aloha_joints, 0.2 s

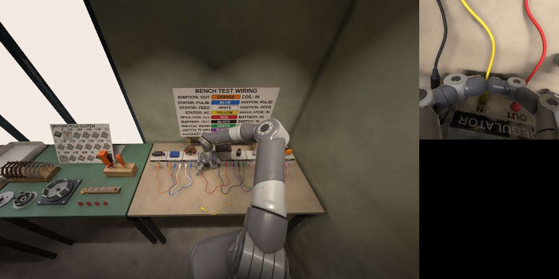R joints 35 69 52 94 -88 65 -58, 647 -10 38, 2 -7 -100, 6 100 -7, 0, tips 0 -15 159, 30 95 176, 0 6 161, -30 95 176. Torso joints 831. Base. Camera 20 138 906, 72 -17 -68, -23 -97 0
[0.612, 1.201, 0.907, 1.633, -1.541, 1.134, -1.018, 0.00, 0.000, -0.015, 0.159, 0.030, 0.095, 0.176, 0.000, 0.006, 0.161, -0.030, 0.095, 0.176, 0.831, 0.000, 0.000, 0.000]

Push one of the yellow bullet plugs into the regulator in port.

[0.610, 1.200, 0.908, 1.614, -1.547, 1.129, -1.029, 0.00, 0.000, 0.003, 0.147, 0.030, 0.095, 0.176, 0.000, -0.020, 0.141, -0.030, 0.095, 0.176, 0.832, 0.000, 0.000, 0.000]
